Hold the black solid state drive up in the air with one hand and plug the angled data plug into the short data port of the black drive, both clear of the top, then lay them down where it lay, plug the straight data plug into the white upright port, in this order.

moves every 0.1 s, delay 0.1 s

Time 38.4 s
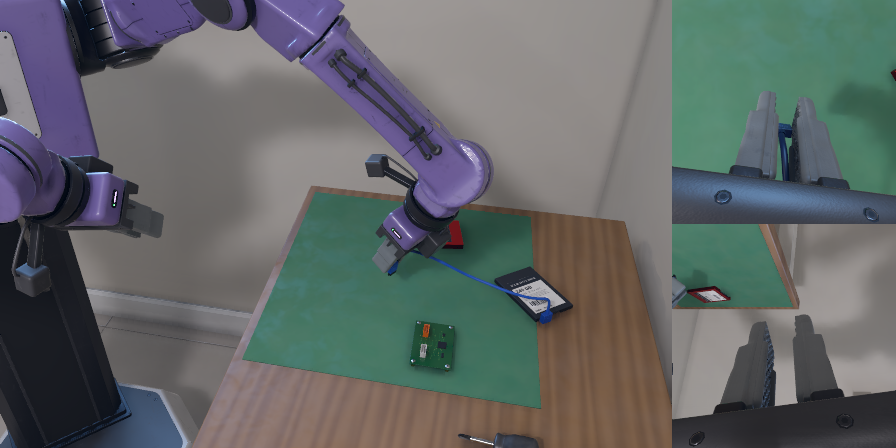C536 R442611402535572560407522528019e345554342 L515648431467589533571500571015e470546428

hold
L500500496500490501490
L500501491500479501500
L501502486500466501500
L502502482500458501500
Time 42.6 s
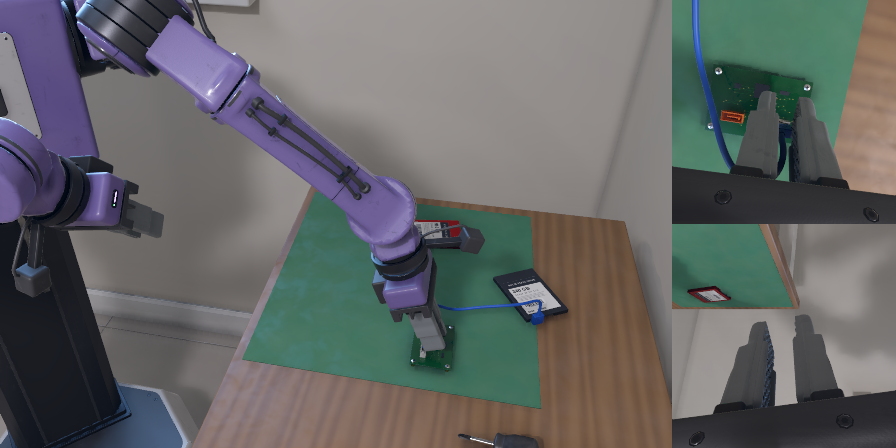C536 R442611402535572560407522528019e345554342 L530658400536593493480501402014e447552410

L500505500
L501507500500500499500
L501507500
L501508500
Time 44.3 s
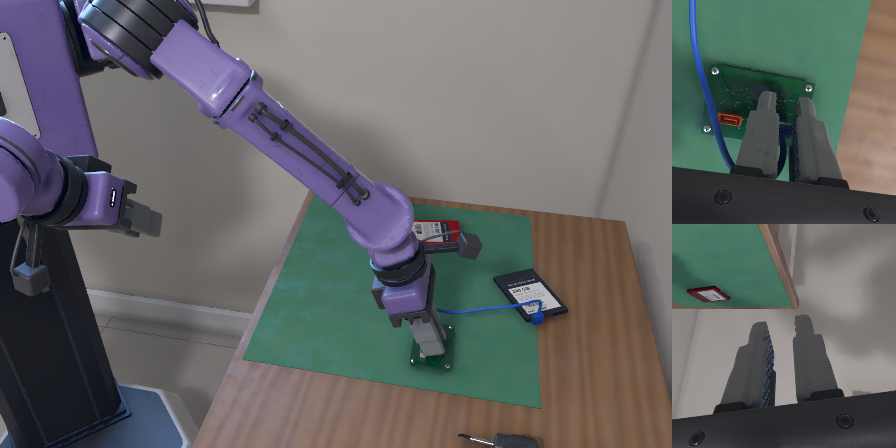C536 R442611402535572560407522528019e345554342 L530660400537593493480500402014e449553410

hold
hold
hold
L499499500
L500500500500500501510
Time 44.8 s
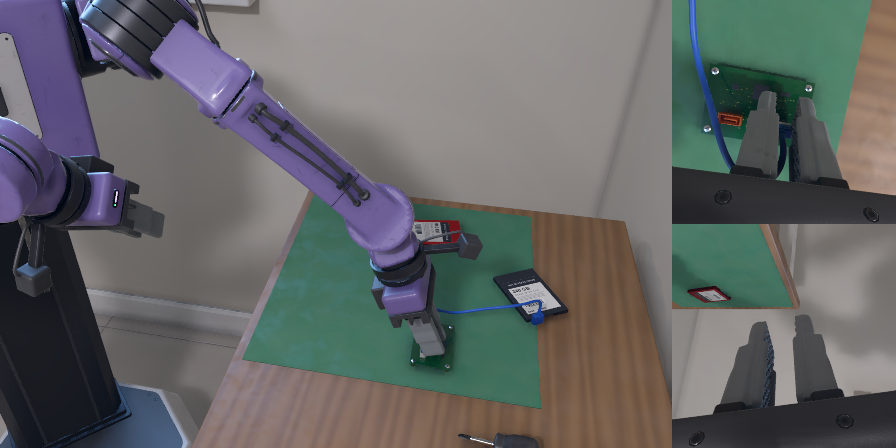C536 R442611402535572560407522528019e345554342 L530660400537593493480501402014e448553410

L500500500500500501509
hold
R500500500
hold
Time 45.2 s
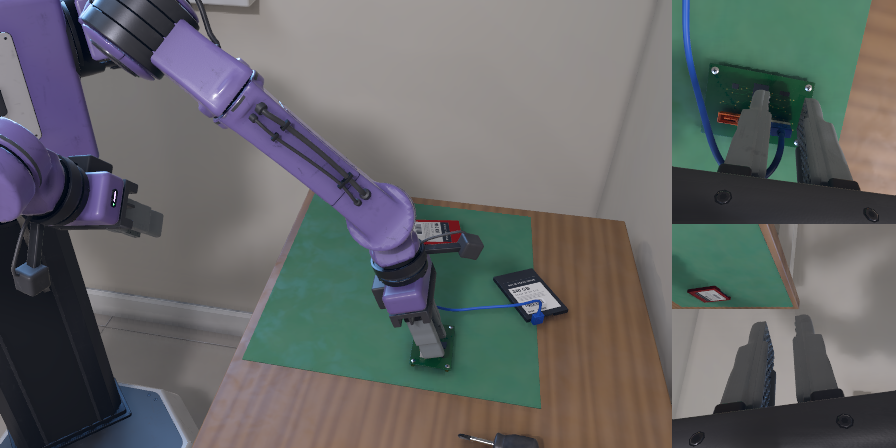C536 R442611402535572560407522528019e345554342 L530660400536593493480500402023e448553410

hold
hold
L500490500
L500480500500501500500
L501466499500504500500e489481503
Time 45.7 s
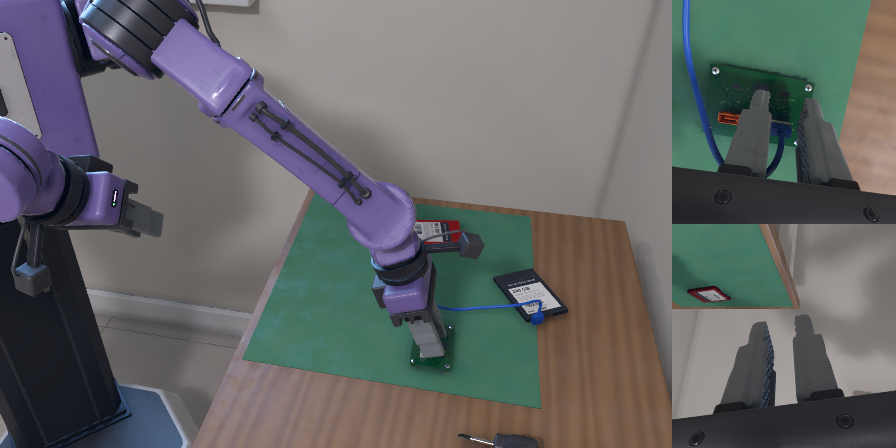C536 R442611402535572560407522528019e345554342 L530659400536593493480500402023e448553410

L502458500500508500500e489476506
L503452498500515500500
L504452497500520500500
L503460497500518500500
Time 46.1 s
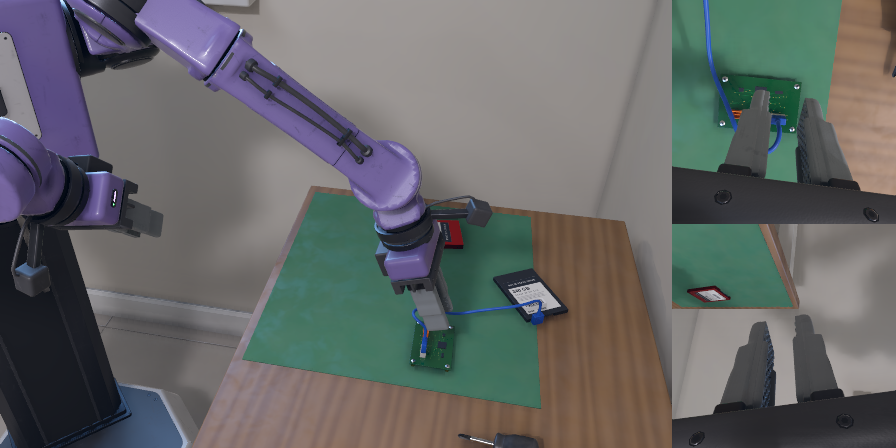C536 R442611402535572560407522528019e345554342 L531645399535593489469500405023e445545412

L503471499500513500500
L501484500500507500500
hold
hold
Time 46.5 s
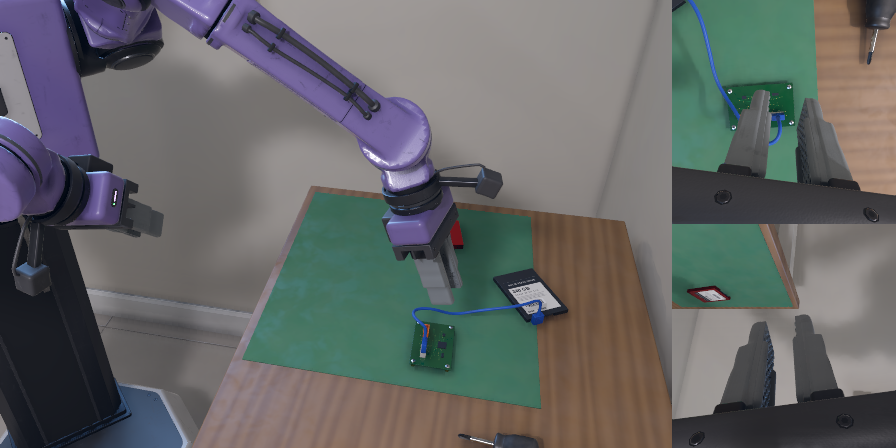C536 R442611402535572560407522528019e345554342 L532636399533593484455500411023e445537416

hold
hold
hold
hold
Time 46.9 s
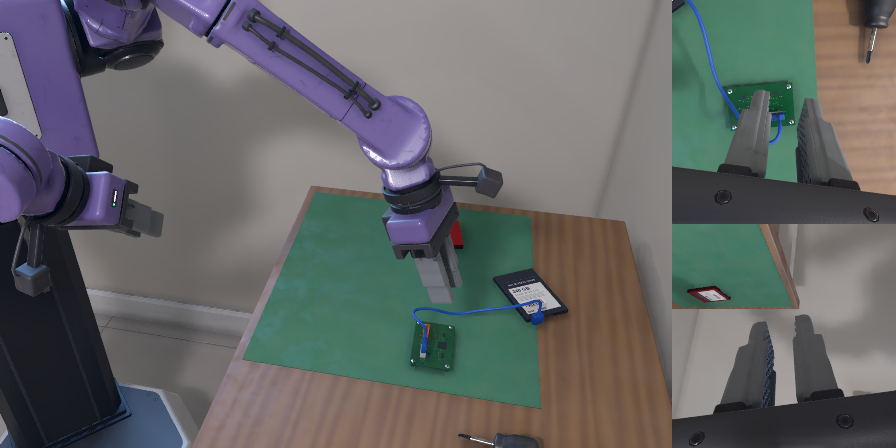C536 R442611402535572560407522528019e345554342 L532636399533593484455500411023e445537416

hold
hold
hold
hold
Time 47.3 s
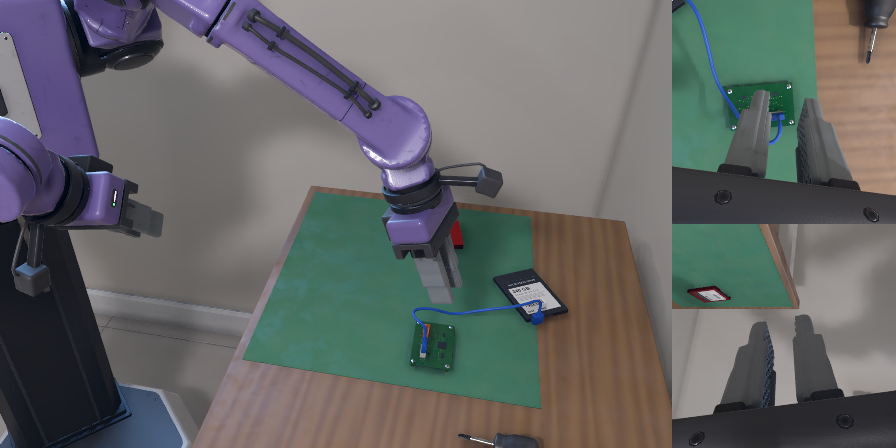C536 R442611402535572560407522528019e345554342 L532636399533593484455500411023e445537416

done
